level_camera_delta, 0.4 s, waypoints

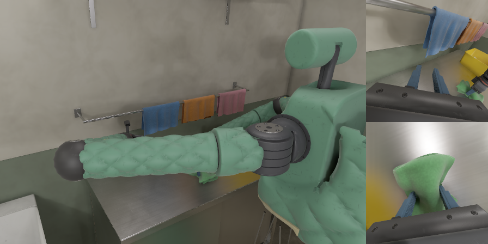R 147 926 1383, 0 100 1, -88 0 -48, 58. L -224 670 1319, 16 34 93, 99 0 -17, 30. Base. Camera 948, 1 40 92, 100 -3 0

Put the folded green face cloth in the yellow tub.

R500503499500500500494 L500500500 B500500500
